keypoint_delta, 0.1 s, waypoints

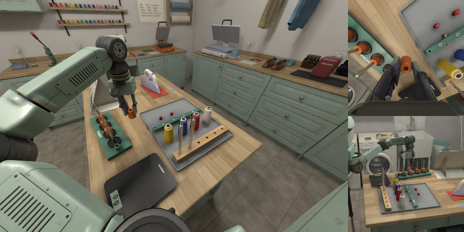R -199 320 426, 0 100 1, 100 0 -2, 29. Base. Head -24 40. Camera 1356, 0 64 77, 100 0 0

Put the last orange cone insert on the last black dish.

R447452449529500498472500500 B500500500 E501500
